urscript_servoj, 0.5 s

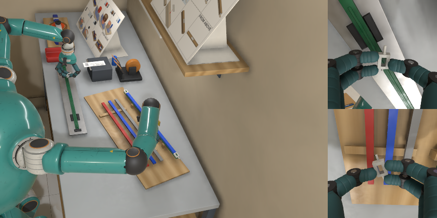R joints 114 69 -77 97 98 -89 48, 547 -216 61, 1 -2 -100, 100 8 1, 10, tips 0 -17 130, 12 11 131, -12 9 131. L joints 103 104 -79 108 -78 80 -17, 455 422 39, -1 0 -100, 70 -71 0, 12, tips 0 17 129, 12 -13 130, -12 -13 131. Torso joints 368. Base. Camera -171 -1181 1310, 48 60 -64, 84 -53 13
servoj([1.9884, 1.2068, -1.3422, 1.6843, 1.7060, -1.5576, 0.8464]) # right
rq_move(235) # right
set_thumb([0.000, -0.017, 0.130]) # right
set_index([0.012, 0.011, 0.131]) # right
set_middle([-0.012, 0.009, 0.131]) # right
servoj([1.7948, 1.8069, -1.3787, 1.8860, -1.3614, 1.4024, -0.3004]) # left
rq_move(230) # left
set_thumb([0.000, 0.017, 0.129]) # left
set_index([0.012, -0.013, 0.130]) # left
set_middle([-0.012, -0.013, 0.131]) # left
set_torso([0.368])
set_base([0.000, 0.000, 0.0000])

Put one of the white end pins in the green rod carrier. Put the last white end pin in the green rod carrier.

servoj([2.0560, 1.0104, -1.3521, 1.9284, 1.7124, -1.5276, 1.5448]) # right
rq_move(255) # right
set_thumb([0.000, -0.013, 0.128]) # right
set_index([0.012, 0.008, 0.129]) # right
set_middle([-0.012, 0.007, 0.130]) # right
servoj([1.7389, 1.8274, -1.3869, 1.6256, -1.3223, 1.4001, -0.1710]) # left
rq_move(255) # left
set_thumb([0.000, 0.013, 0.127]) # left
set_index([0.012, -0.011, 0.130]) # left
set_middle([-0.012, -0.011, 0.129]) # left
set_base([0.000, 0.000, 0.0003])
